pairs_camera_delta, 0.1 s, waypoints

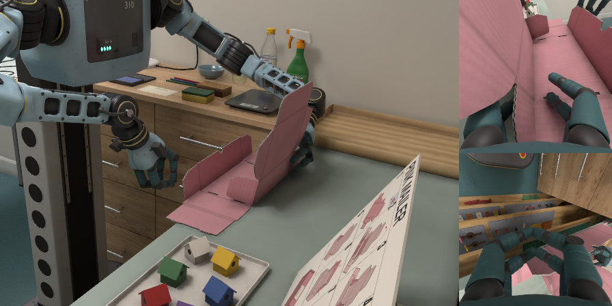R -144 63 1071, 36 67 65, 38 -74 56, 0, tips 19 -9 126, 19 1 123, -19 5 125, -19 -5 125. L 143 23 1196, -42 73 -53, -85 -11 51, 37, tips 19 27 131, 19 -27 131, -19 -27 131, -19 27 131. Base. Camera 1313, 5 -92 -39

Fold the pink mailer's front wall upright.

R: position x=+12 y=-12 z=+19 rotation rx=-10.8 ry=+0.6 rz=+3.1 grip=+15 thumb thumb_x=+0 thumb_y=-9 thumb_z=+4 index index_x=+0 index_y=+13 index_z=+6 middle middle_x=+0 middle_y=+11 middle_z=+5 ring ring_x=+0 ring_y=-11 ring_z=+5 | L: position x=-1 y=+10 z=+4 rotation rx=+0.0 ry=+0.0 rz=-0.3 grip=-16 thumb thumb_x=+0 thumb_y=+1 thumb_z=+1 index index_x=+0 index_y=+6 index_z=-1 middle middle_x=+0 middle_y=+1 middle_z=+0 ring ring_x=+0 ring_y=+10 ring_z=+2 | base forward=+0 left=+1 turn_left=+0.0
